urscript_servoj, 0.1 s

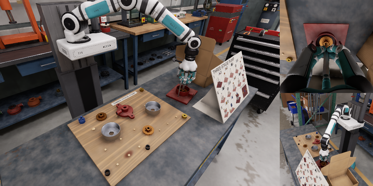R joints -36 63 61 1 57 -10, 621 405 108, -1 0 -100, 70 71 -1, 15, tips 0 -15 147, 14 -4 146, 8 12 147, -9 13 146, -16 -5 147. Torso joints 786. Base. Camera 1030 -377 609, -59 56 -59, 68 73 1
servoj([-0.6211, 1.0935, 1.0569, 0.0097, 0.9968, -0.1774])
rq_move(231)
set_thumb([0.000, -0.015, 0.147])
set_index([0.014, -0.004, 0.146])
set_middle([0.008, 0.012, 0.147])
set_ring([-0.009, 0.013, 0.146])
set_little([-0.016, -0.005, 0.147])
set_torso([0.786])
set_base([0.000, 0.000, 0.0000])

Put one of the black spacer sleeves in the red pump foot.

servoj([-0.6209, 1.1265, 1.0451, 0.0097, 0.9737, -0.1780])
rq_move(255)
set_thumb([0.000, -0.001, 0.138])
set_index([0.001, 0.000, 0.139])
set_middle([-0.007, -0.006, 0.132])
set_ring([0.001, 0.000, 0.137])
set_little([0.004, 0.002, 0.135])
set_base([0.000, 0.000, -0.0002])
